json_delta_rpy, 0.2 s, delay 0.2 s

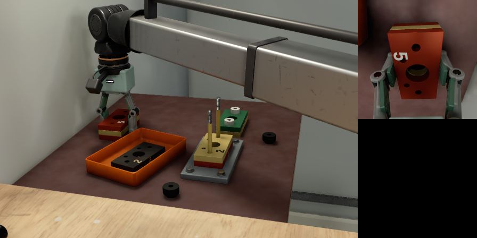R 914 -493 16, 0 0 -100, 100 2 0, 53. Base. Camera 490 371 399, 29 -89 -36, -95 -30 -3

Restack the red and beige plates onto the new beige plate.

{"arm": {"position": {"x": -7.1, "y": 2.1, "z": 28.3}, "grip": 0.40}}
